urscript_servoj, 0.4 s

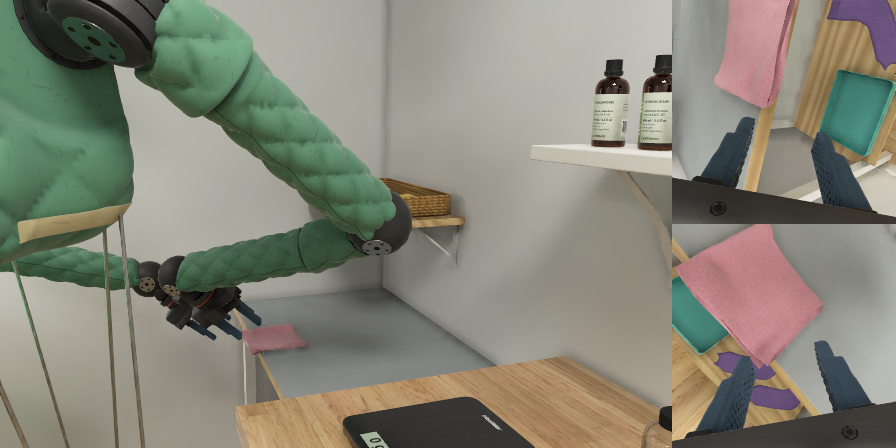R joints 55 13 -110 103 11 -103 69, 571 75 865, 66 -31 -69, 31 -72 62, 52. L joints 2 47 -42 108 34 -25 -83, 605 210 828, 58 -52 -63, -52 35 -78, 50. Torso joints 942. Base. Camera -360 -895 1360, 78 60 -18, 61 -80 0
servoj([0.9531, 0.2333, -1.9247, 1.7939, 0.1963, -1.8040, 1.2072]) # right
rq_move(134) # right
servoj([0.0374, 0.8279, -0.7357, 1.8848, 0.5903, -0.4393, -1.4444]) # left
rq_move(138) # left
set_torso([0.942])
set_base([0.000, 0.000, 0.0000])

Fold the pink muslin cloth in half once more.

servoj([0.9838, 0.1864, -2.0706, 1.7759, 0.0801, -1.8033, 1.1032]) # right
servoj([0.0285, 0.7916, -0.7232, 1.8667, 0.5536, -0.4157, -1.4450]) # left
set_base([0.000, 0.000, 0.0001])
